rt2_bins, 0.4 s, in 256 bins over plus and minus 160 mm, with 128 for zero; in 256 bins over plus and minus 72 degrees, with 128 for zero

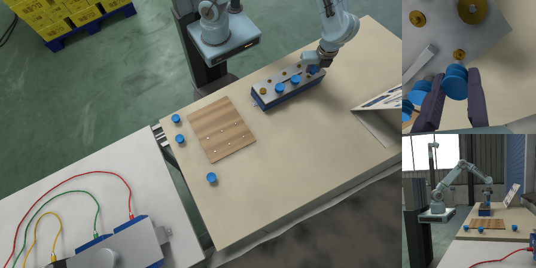R 560 216 125, 1 0 -100, 49 87 1, 27. Base. Camera 899 -348 837, -40 3 -92, 42 90 -15

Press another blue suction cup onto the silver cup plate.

0 125 131 123 128 128 128 173 128 128 128
